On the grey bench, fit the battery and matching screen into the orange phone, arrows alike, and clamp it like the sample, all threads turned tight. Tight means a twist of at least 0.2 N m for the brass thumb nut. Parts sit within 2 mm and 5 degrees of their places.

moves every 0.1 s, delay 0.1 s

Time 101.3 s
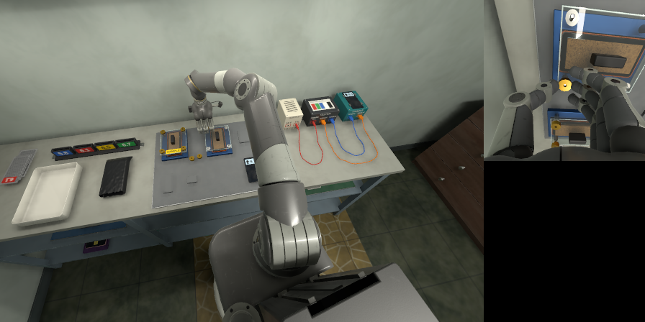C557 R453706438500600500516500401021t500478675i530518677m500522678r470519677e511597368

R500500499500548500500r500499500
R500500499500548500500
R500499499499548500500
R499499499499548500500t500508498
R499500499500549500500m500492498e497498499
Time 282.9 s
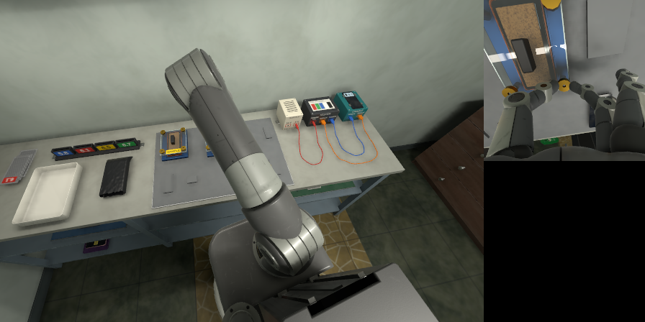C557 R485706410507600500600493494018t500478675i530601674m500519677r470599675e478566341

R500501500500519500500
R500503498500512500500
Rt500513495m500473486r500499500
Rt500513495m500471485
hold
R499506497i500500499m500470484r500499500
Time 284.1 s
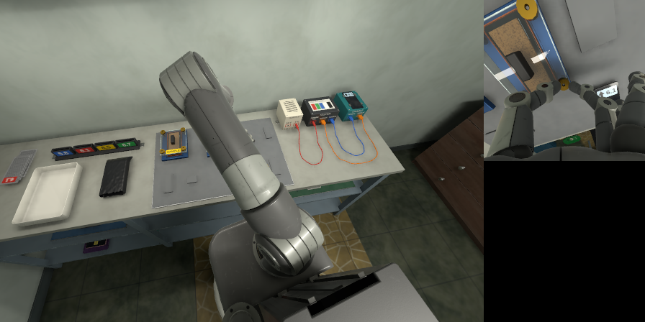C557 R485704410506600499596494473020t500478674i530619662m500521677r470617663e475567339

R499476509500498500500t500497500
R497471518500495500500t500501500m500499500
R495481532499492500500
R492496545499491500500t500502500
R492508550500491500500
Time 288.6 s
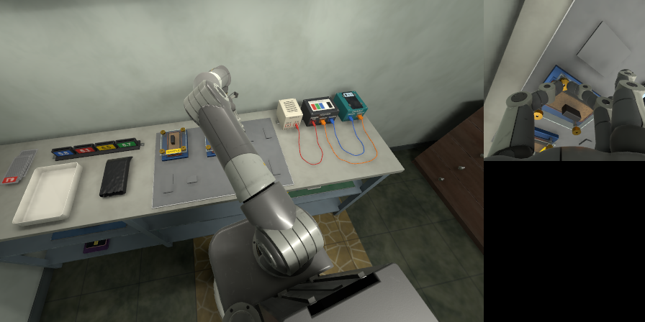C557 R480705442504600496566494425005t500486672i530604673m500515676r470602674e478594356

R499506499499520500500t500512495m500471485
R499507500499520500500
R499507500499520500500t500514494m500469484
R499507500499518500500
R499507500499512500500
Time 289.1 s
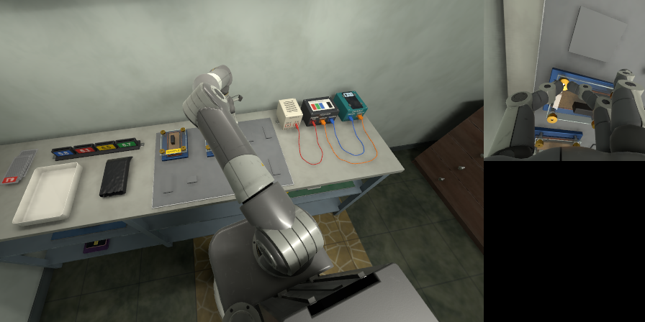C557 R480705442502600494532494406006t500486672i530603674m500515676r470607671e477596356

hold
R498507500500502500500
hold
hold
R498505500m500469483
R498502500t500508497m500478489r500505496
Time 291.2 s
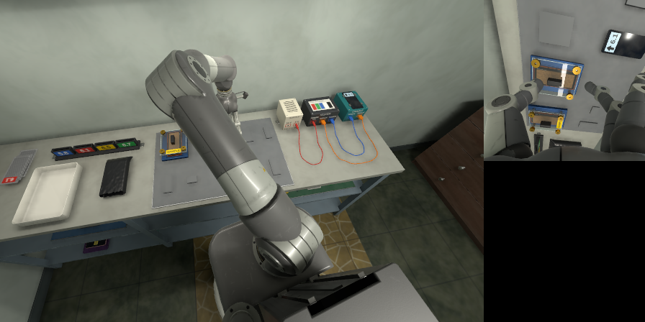C557 R484679419500600500528500404080t500447676i530624658m500550678r470625657e472563333

hold
hold
hold
hold
hold
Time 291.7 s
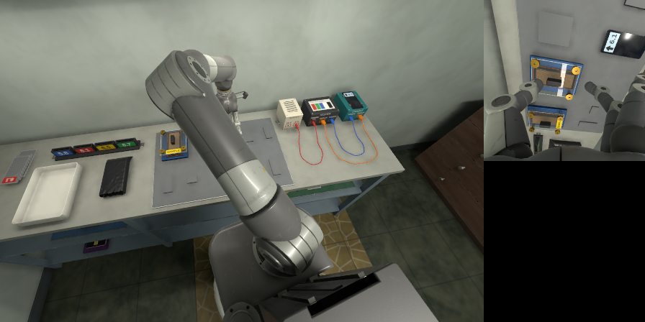C557 R484679419500600500528500404080t500447676i530624658m500550678r470625657e472563333

hold
hold
hold
hold
hold
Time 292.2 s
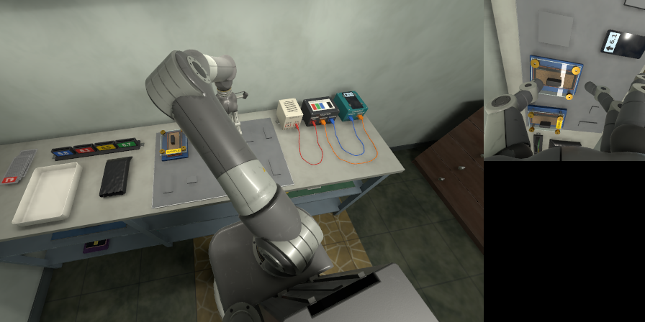C557 R484679419500600499528499404080t500447676i530624658m500550678r470625657e472563333

done
